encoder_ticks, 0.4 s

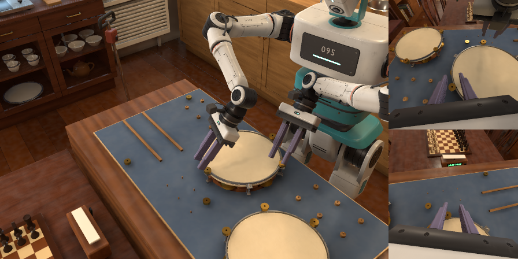R joints 106 16 -116 85 -107 75 -78, 613 -130 102, 48 -27 -84, -48 -88 0, 36. L joints 101 15 -108 129 -127 91 -59, 430 41 103, 65 3 -76, 5 -100 0, 36. Torso joints 386. Base. Camera 1224 536 953, -52 -58 -62, -72 69 -5
3248,2225,729,3016,834,2900,1166,36,3202,2220,817,3511,601,3082,1371,36,386,0,0,2048

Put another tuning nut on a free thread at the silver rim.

3239,2347,724,2952,855,2821,968,44,3199,2227,840,3283,678,2908,1100,44,386,0,0,2048
